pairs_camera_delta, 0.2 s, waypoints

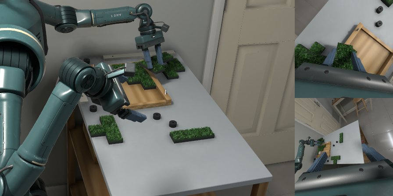R -39 0 1197, 51 23 83, 39 80 -46, 110. L 31 -137 1933, 22 95 23, -73 32 -61, 47. Base. Camera 1001, 7 -85 -53

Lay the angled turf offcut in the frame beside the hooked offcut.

R: position x=-1 y=+1 z=+0 rotation rx=+0.1 ry=+0.1 rz=-0.1 | L: position x=+0 y=+0 z=-1 rotation rx=+0.1 ry=+0.7 rz=+0.5 grip=-10 | base forward=+0 left=-1 turn_left=+1.0
